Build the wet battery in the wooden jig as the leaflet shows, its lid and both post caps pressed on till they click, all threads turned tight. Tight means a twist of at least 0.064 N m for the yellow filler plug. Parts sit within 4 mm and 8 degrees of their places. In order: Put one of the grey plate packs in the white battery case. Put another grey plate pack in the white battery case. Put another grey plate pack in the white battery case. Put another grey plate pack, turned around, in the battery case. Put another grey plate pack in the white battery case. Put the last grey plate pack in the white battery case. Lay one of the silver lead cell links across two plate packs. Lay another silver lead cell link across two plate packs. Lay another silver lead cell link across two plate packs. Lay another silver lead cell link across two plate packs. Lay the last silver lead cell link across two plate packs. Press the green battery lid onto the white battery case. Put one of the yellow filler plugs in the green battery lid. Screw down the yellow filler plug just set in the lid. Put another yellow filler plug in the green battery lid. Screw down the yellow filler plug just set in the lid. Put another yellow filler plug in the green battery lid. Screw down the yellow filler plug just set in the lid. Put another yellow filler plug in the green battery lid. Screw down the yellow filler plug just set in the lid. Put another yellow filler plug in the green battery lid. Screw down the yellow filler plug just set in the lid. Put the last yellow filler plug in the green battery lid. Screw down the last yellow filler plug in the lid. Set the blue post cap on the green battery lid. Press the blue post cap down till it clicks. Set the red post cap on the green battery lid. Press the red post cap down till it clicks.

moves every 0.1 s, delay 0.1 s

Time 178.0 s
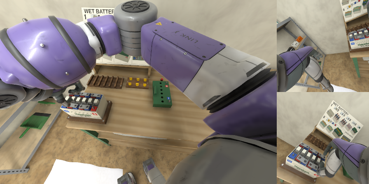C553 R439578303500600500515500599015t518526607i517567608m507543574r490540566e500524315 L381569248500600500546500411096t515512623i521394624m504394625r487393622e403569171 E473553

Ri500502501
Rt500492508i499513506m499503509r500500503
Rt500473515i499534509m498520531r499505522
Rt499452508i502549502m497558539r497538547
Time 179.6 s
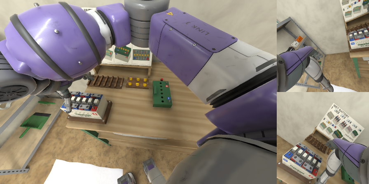C553 R446575305500600500505500600096t515472614i521622613m504622615r488620613e506520318 L381569248500600500546500411096t515512623i521394624m504394625r487393622e403569171 E473553

R543513519500478500500t500502501i500496502m500497502e560502523
R546516520500477500500t500502501i500497502e568504519
R547518520500477499500e574506514
R546518519499478499500t500501501e575508506
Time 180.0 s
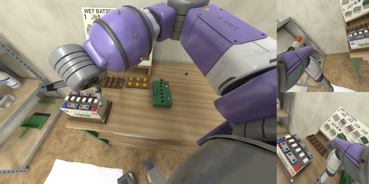C553 R464580313500600500473500596096t515474615i521618616m504618618r488619614e531520328 L381569248500600500546500411096t515512623i521394624m504394625r487393622e403569171 E473553

R546518520499478500500t500499499e581509498
R546517520500478500500t500503501i500496502m500498501e582509488
R547517519500477500500t500501500i500499500m500501500e581509478
R548518518500477500500t500501501m500501500e578509469
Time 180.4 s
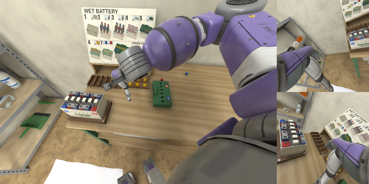C553 R484588321500600500443500582096t515476616i521616618m504617618r488619614e564524327 L381569248500600501546501411096t515512623i521394624m504394625r487393622e403569171 E473553

R548518518500477500500i500502499
R548516517500477500500
R549519516499477499500
R547517516500478500500
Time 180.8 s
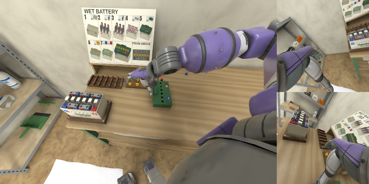C553 R505596328500600500418501558096t515476616i521618617m504618618r488619614e595527312 L381569248500600500546500411096t515512623i521394624m504394625r487393622e403569171 E473553

R546516516500479500500
R545516515500479500500
R544518515500478500500
R542519514501479500500
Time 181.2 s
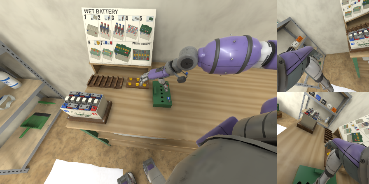C553 R524603335500600499405500530096t515476616i521618617m504618618r488619614e608530297 L381569248500600500546500411096t515512623i521394624m504394625r487393622e403569171 E473553

R534519511501483500500
R524518508500487500500
R513515504
R505511502500497500500
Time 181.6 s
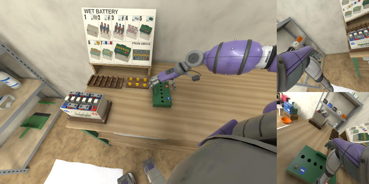C553 R538611339500600500400500509096t515476616i521618617m504618618r488619614e610531294 L381569248500600500546500411096t515512623i521394624m504394625r487393622e403569171 E473553

hold
hold
hold
hold
hold
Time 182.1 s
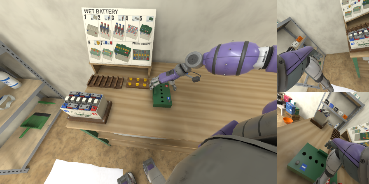C553 R538613339500600500400500507096t515476616i521618617m504618618r488619614e610531295 L381569248500600500546500411096t515512623i521394624m504394625r487393622e403569171 E473553

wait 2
R500506500
R500513500500499499500
R500519501
R500522501
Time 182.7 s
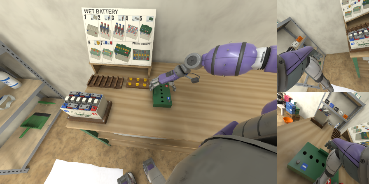C553 R538615339500600500400500507096t515476616i521618617m504618618r488619614e609532296 L381569248500600500546500411096t515512623i521394624m504394625r487393622e403569171 E473553

R500520500
R500514500
R500507500
hold
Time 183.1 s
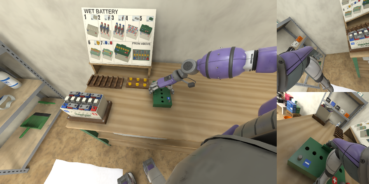C553 R538623340501600500400501507096t515476616i521618617m504618618r488619614e606533300 L381569248500600500546500411096t515512623i521394624m504394625r487393622e403569171 E473553

R500500500
hold
Rt500501501i500498502m500497502r500497502
Rt500505503i500495503m500495503r500495503
Ri500495503m500495503r500495503
Ri500494503m500495503r500496503
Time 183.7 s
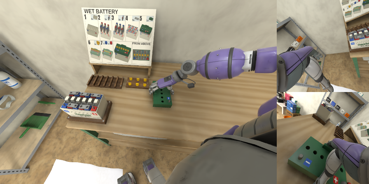C553 R538624340501600500400501506096t515477617i521616618m504616620r488616616e606533300 L381569248500600500546500411096t515512623i521394624m504394625r487393622e403569171 E473553

Ri500496503m500495503r500496503
Rt500501501i500498502m500495503r500496503
Rt500502501i500502499m500495503r500495503
Rt500503502m500495502r500494502
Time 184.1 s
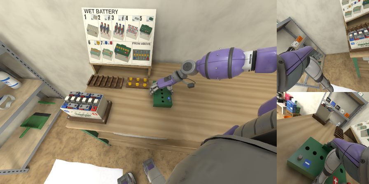C553 R538624340501600500400501506096t515481619i521612621m504610623r488611620e606533300 L381569248500600500546500411096t515512623i521394624m504394625r487393622e403569171 E473553

Rt501501500m500495501r500494501
Rm500495500r500495500
Rt500505501i500497501m500499500r500498500
Rt499515504i500492503m500498501r500498501
